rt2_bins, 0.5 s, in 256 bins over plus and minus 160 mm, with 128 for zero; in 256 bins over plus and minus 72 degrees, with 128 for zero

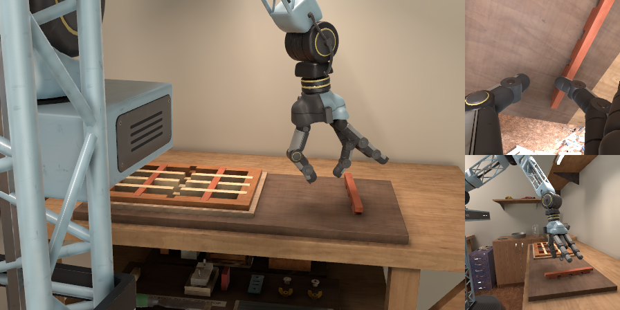R 746 -239 935, 8 -14 -99, 46 -88 16, 37, tips 0 -31 176, 30 120 161, 0 29 178, -30 122 160. Base. Camera -465 -375 1308, 93 26 -27, 28 -96 1

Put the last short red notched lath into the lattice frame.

0 140 84 120 128 128 104 192 128 128 128 128 126 130 128 128 128 128 128 128 128 128 128
